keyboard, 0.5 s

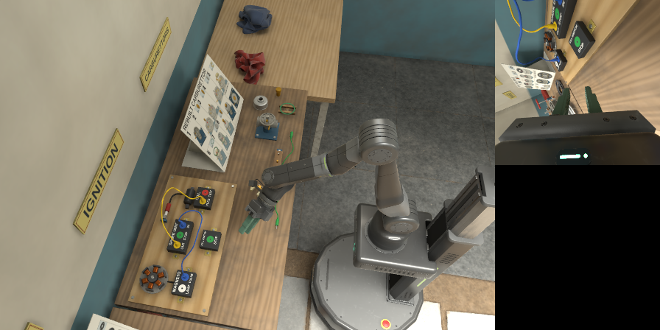R -41 1292 559, -57 60 -56, 49 80 36, 29. Base. Camera 1420, -2 84 54, 100 3 0

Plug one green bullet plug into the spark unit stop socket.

> d43 f7 w42 k14 e6 l14
